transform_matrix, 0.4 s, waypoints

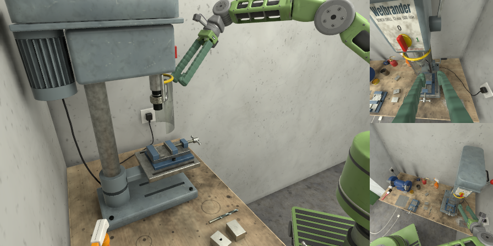R 71 -831 473, 56 -42 -72, -60 -80 1, 43. Camera 919 -515 712, -85 -30 -44, -32 95 -2
matrix: 0.574 -0.601 0.556 0.071 -0.427 -0.799 -0.422 -0.831 0.698 0.005 -0.716 0.473; gripper: 0.043

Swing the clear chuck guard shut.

matrix: 0.576 -0.599 0.556 0.041 -0.429 -0.801 -0.418 -0.808 0.695 0.003 -0.719 0.506; gripper: 0.070
